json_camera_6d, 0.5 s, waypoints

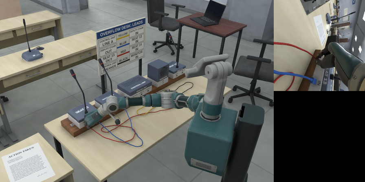R -284 210 1619, -41 45 79, -73 35 -58, 0, tips 18 37 125, 19 53 126, 6 45 64, -10 42 57, -22 41 52. Base. Camera 1128, 0 -84 -55
{"arm": {"position": [-0.284, 0.210, 1.619], "rotation": [0.543, 0.818, -0.190, -0.735, 0.353, -0.579], "gripper": 0.000, "thumb": [0.018, 0.037, 0.125], "index": [0.019, 0.053, 0.126], "middle": [0.006, 0.045, 0.064], "ring": [-0.010, 0.042, 0.057], "little": [-0.022, 0.041, 0.052]}, "base": [0.000, 0.000, 0.000]}

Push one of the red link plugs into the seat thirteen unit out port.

{"arm": {"position": [-0.284, 0.211, 1.620], "rotation": [0.545, 0.816, -0.192, -0.734, 0.354, -0.579], "gripper": 0.000, "thumb": [0.017, 0.056, 0.118], "index": [0.020, 0.033, 0.118], "middle": [0.006, 0.045, 0.063], "ring": [-0.010, 0.043, 0.056], "little": [-0.021, 0.042, 0.051]}, "base": [0.000, 0.000, 0.000]}
